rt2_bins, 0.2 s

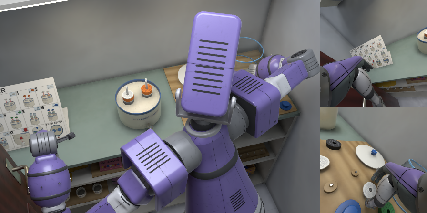R 361 -513 41, 2 0 -100, 100 -5 2, 56, tips 15 11 124, 24 82 125, 6 82 125, -10 40 66. L 392 376 312, 0 0 -100, -100 0 0, 96, tips 15 12 123, 21 -106 124, 4 -106 125, -13 -107 122. Base. Camera -337 417 1307, 51 -36 -78, -61 -80 -3

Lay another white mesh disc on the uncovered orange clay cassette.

0 129 128 120 128 128 128 115 128 130 128 128 125 128 128 126 128 128 128 128 128 128 128 128 128 128 0 128 128 128 128 128 128 128 128 128 128 128 128 128 128 128
